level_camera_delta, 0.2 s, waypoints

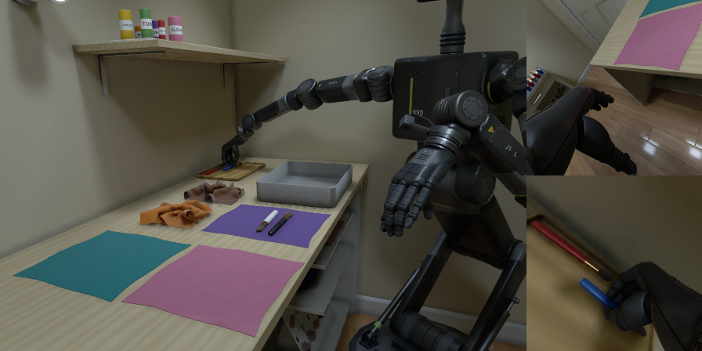R -156 369 1727, 0 100 0, -94 0 33, 12, tips 16 33 124, 21 61 125, 4 59 125, -13 54 121, -28 56 109. L 267 258 682, 0 100 0, 85 0 53, 96, tips 15 12 123, 21 -106 124, 4 -106 125, -13 -107 122, -28 -104 102. Base. Camera 1191, 0 24 97, 100 2 0

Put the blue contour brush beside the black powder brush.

R503473499500500500488t500506498i500497499m500498499r500500500l500500500 L500500500 B500500500
